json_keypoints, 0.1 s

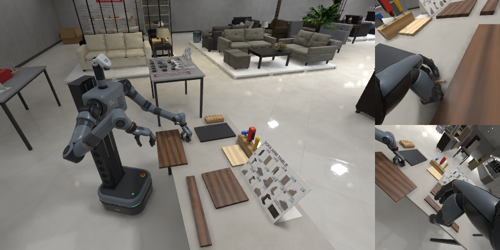R 494 -339 1105, 1 1 -100, 82 58 1, 41, tips 17 18 123, 26 76 124, 6 75 124, -15 76 121. L 595 190 722, -19 -29 -94, -96 24 11, 8, tips 17 -29 108, 25 -63 109, 6 -44 75, -13 -40 67. Base. Camera 927 -1120 1799, -19 81 -56, 98 22 -1
{"right": {"points": [493.7, -340.2, 1225.0, 469.2, -357.0, 1104.7, 519.5, -321.7, 1105.2], "thumb": [16.6, 17.7, 123.4], "index": [26.2, 75.8, 124.3], "middle": [5.6, 75.4, 124.1], "ring": [-15.2, 76.1, 121.2]}, "left": {"points": [617.1, 224.9, 834.5, 581.3, 193.4, 723.5, 608.5, 186.5, 720.3], "thumb": [17.2, -28.9, 108.0], "index": [25.4, -63.2, 109.1], "middle": [5.6, -44.1, 74.6], "ring": [-13.1, -40.2, 66.6]}, "base": [0.0, 0.0, 0.000]}

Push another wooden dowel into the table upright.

{"right": {"points": [493.6, -340.2, 1225.0, 469.1, -357.1, 1104.7, 519.4, -321.6, 1105.2], "thumb": [16.6, 17.5, 123.4], "index": [25.7, 75.9, 124.3], "ring": [-15.6, 76.1, 121.2]}, "left": {"points": [617.2, 224.9, 830.4, 581.4, 193.4, 719.4, 608.6, 186.4, 716.2], "thumb": [17.3, -28.8, 108.1], "index": [25.3, -63.1, 109.4], "middle": [5.6, -44.1, 74.7], "ring": [-13.2, -39.8, 67.1]}}
